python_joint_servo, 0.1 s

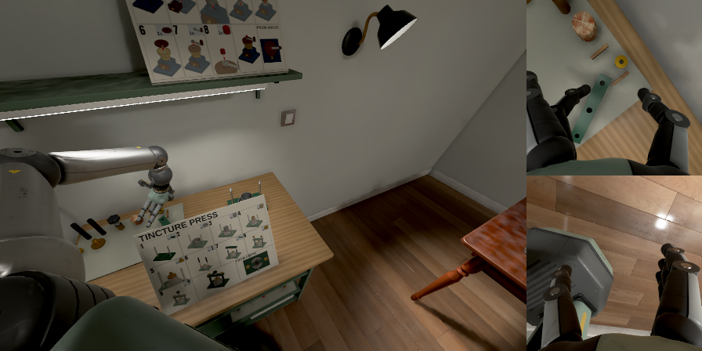R joints -22 18 -29 43 5 -15 148, 67 -350 461, 9 -13 -99, -43 -90 8, 126, tips 0 -75 145, 23 74 147, 0 74 147, -23 74 147. L joints 98 71 -125 83 -69 -18 -75, 458 649 954, 0 41 -91, 100 3 1, 70, tips 0 45 145, 23 -102 129, 0 -43 146, -23 -102 129. Torso joints 849. Base. Head 20 41. Camera 131 31 1585, 71 26 -65, 35 -94 0
right.servo_j([-0.378, 0.322, -0.511, 0.756, 0.081, -0.263, 2.581])
right.gripper.move(0.126)
right.move_thumb(0.000, -0.075, 0.145)
right.move_index(0.023, 0.074, 0.147)
right.move_middle(0.000, 0.074, 0.147)
right.move_ring(-0.023, 0.074, 0.147)
left.servo_j([1.718, 1.238, -2.180, 1.453, -1.207, -0.311, -1.309])
left.gripper.move(0.070)
left.move_thumb(0.000, 0.045, 0.145)
left.move_index(0.023, -0.102, 0.129)
left.move_middle(0.000, -0.043, 0.146)
left.move_ring(-0.023, -0.102, 0.129)
torso.move(0.849)
base.move(0.000, 0.000, 0.000)
head.move(0.356, 0.709)

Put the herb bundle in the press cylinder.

right.servo_j([-0.377, 0.322, -0.511, 0.755, 0.080, -0.263, 2.581])
left.servo_j([1.697, 1.311, -2.166, 1.330, -1.165, -0.214, -1.411])
left.move_index(0.023, -0.102, 0.130)
